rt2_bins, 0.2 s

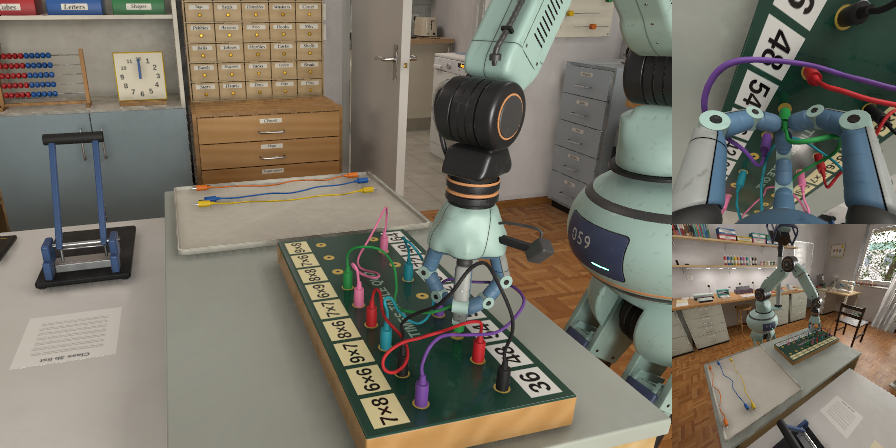R 457 222 71, 1 0 -100, 100 -1 1, 8, tips 0 -12 132, 12 7 132, -9 5 131. Base. Camera 768 777 436, -24 -90 -37, -96 26 0

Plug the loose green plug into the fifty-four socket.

0 128 128 123 128 128 128 246 128 131 125 124 126 122 132 125 122 128 128 128
